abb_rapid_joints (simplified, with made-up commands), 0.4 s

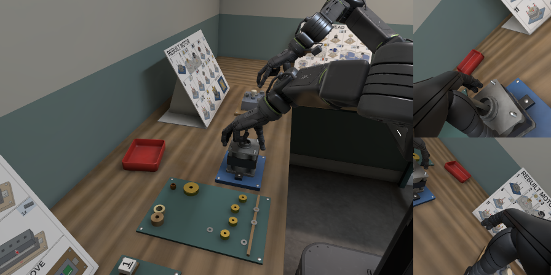R joints 131 47 -115 129 80 -65 75, 452 -118 172, 0 0 -100, 98 18 0, 81, tips 13 -11 103, 20 88 105, 6 90 105, -8 34 56, -18 33 50. L joints 123 42 -125 122 64 -62 88, 505 142 90, 0 1 -100, -100 -1 0, 81, tips 13 11 103, 20 -89 104, 6 -89 105, -8 -34 56, -18 -33 50. Torso joints 640. Base. Camera 438 774 482, 23 -83 -51, -96 -27 2
T_ROB_R: MoveAbsJ [131.4,47.1,-114.8,129.1,79.7,-65.4,74.6], v10, fine, tool0;
T_ROB_R: g_MoveTo 80.6;
T_ROB_R: Set_thumb [12.7,-10.6,103.2];
T_ROB_R: Set_index [20.3,88.0,104.7];
T_ROB_R: Set_middle [5.6,90.0,105.2];
T_ROB_R: Set_ring [-8.4,33.9,55.7];
T_ROB_R: Set_little [-17.9,32.5,49.8];
T_ROB_L: MoveAbsJ [122.8,42.3,-125.0,122.3,64.2,-61.6,88.3], v10, fine, tool0;
T_ROB_L: g_MoveTo 80.6;
T_ROB_L: Set_thumb [12.7,11.0,103.0];
T_ROB_L: Set_index [20.1,-88.8,104.0];
T_ROB_L: Set_middle [5.5,-89.5,105.5];
T_ROB_L: Set_ring [-8.4,-33.7,55.6];
T_ROB_L: Set_little [-17.7,-33.3,49.6];
Set_torso [640.2];
Set_base [0.0,0.0,0.0];

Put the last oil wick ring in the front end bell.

T_ROB_R: Set_index [20.5,89.2,104.2];
T_ROB_R: Set_middle [5.7,90.0,105.2];
T_ROB_R: Set_ring [-8.4,34.0,55.8];
T_ROB_R: Set_little [-17.6,32.6,49.2];
T_ROB_L: MoveAbsJ [125.1,44.6,-123.8,120.4,68.5,-61.2,82.2], v80, fine, tool0;
T_ROB_L: g_MoveTo 80.1;
T_ROB_L: Set_thumb [13.5,10.9,103.1];
T_ROB_L: Set_index [20.2,-88.7,104.1];
T_ROB_L: Set_middle [5.5,-89.7,105.4];
T_ROB_L: Set_ring [-8.5,-33.8,55.3];
T_ROB_L: Set_little [-18.3,-33.4,49.0];
